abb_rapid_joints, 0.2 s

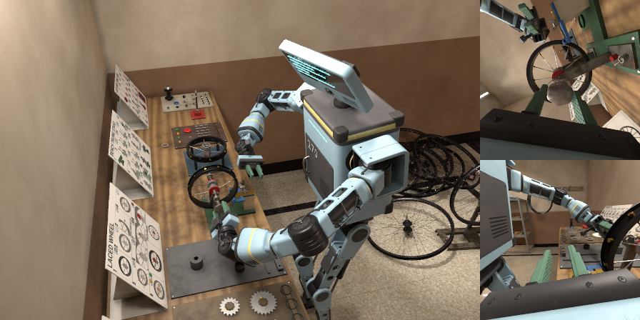R joints 53 67 -82 117 -5 40 -135, 301 -124 163, 0 100 -1, 98 1 20, 32. L joints 86 31 -116 73 27 55 98, 495 34 151, -2 -100 -1, 64 0 -77, 47. Torso joints 515. Base. Camera 679 1129 1166, -19 -79 -58, -97 25 -1
T_ROB_R: MoveAbsJ [53.1,67.1,-82.4,117.0,-5.3,40.4,-135.0], vmax, fine, tool0;
T_ROB_R: g_MoveTo 32.4;
T_ROB_L: MoveAbsJ [86.2,30.9,-116.4,73.0,26.5,54.5,97.7], vmax, fine, tool0;
T_ROB_L: g_MoveTo 47.2;
Set_torso [515.3];
Set_base [0.0,0.0,0.0];

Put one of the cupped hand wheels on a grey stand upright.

T_ROB_R: MoveAbsJ [53.1,67.1,-82.4,116.9,-5.3,40.4,-135.1], vmax, fine, tool0;
T_ROB_L: MoveAbsJ [86.7,30.0,-117.3,72.5,28.4,55.0,97.0], vmax, fine, tool0;
T_ROB_L: g_MoveTo 37.2;
